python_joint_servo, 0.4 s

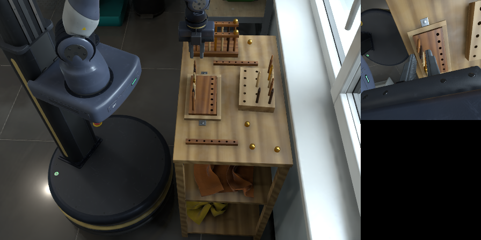R joints -39 28 105 0 47 105, 346 235 143, 1 0 -100, 91 41 1, 22. Torso joints 467. Base. Camera 749 -577 992, -31 51 -80, 88 47 -4
arm.servo_j([-0.689, 0.485, 1.837, -0.006, 0.815, 1.837])
arm.gripper.move(0.022)
torso.move(0.467)
base.move(0.000, 0.000, 0.000)

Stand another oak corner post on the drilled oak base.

arm.servo_j([-0.581, 0.608, 1.549, -0.005, 0.983, 1.728])
